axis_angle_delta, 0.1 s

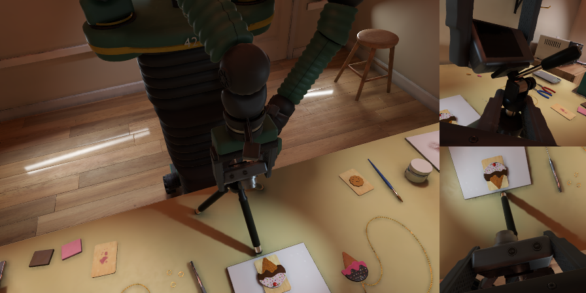R 569 11 986, -5 1 -100, 2 -100 -1, 94. L 527 4 928, 66 -74 -16, -75 -66 -1, 28. Camera 927 -114 1458, -69 15 -71, 27 96 -6

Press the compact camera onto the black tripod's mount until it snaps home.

right position: -0.5 0.0 -0.9; rotation: -0.04 0.99 -0.10 1.2; gripper: 8.4
left position: 0.4 0.0 -0.1; rotation: -0.06 0.93 0.35 0.6; gripper: 0.0
